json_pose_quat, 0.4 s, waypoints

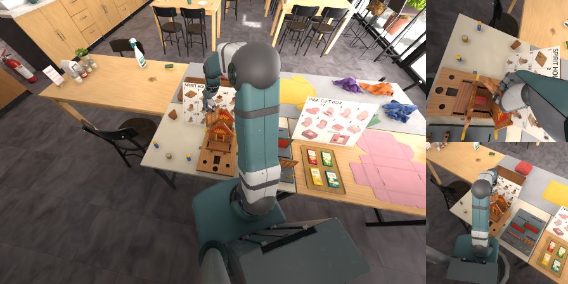R 523 -18 289, -49 -33 -81, 68 44 -59, 1, tips 20 58 115, 22 73 99, 5 75 105. Base. Head -17 58. Camera 6 153 864, 51 -15 -85, -29 -96 0
{"arm": {"position": [0.523, -0.018, 0.289], "rotation": [0.142, -0.455, -0.835, 0.274], "gripper": 0.001, "thumb": [0.020, 0.058, 0.115], "index": [0.022, 0.073, 0.099], "middle": [0.005, 0.075, 0.105]}, "base": [0.000, 0.000, 0.000], "head": [-0.296, 1.012]}

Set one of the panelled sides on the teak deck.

{"arm": {"position": [0.524, -0.018, 0.274], "rotation": [0.137, -0.457, -0.836, 0.273], "gripper": 0.000, "thumb": [0.023, 0.076, 0.101], "index": [0.022, 0.070, 0.099], "middle": [0.005, 0.072, 0.105]}}
